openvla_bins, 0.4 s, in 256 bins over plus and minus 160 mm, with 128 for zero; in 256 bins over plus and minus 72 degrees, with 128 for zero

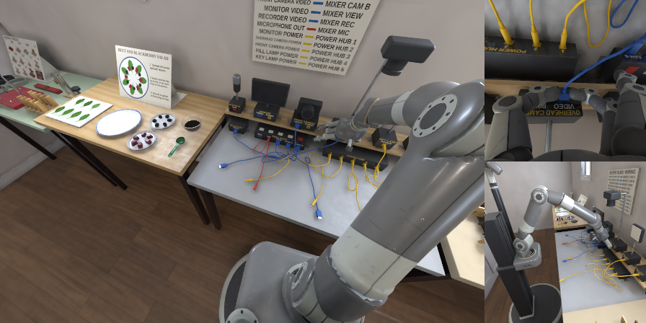R 468 -114 831, 10 18 98, -95 -27 14, 13, tips 0 -20 157, 30 96 176, 0 16 159, -30 94 176. Base. Head 16 52. Camera 701, 0 -62 -79

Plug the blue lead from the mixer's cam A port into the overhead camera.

129 124 130 128 128 128 0 128 128 128 128 128 128 128 128 128 128 128 128 128 128 128 128 128
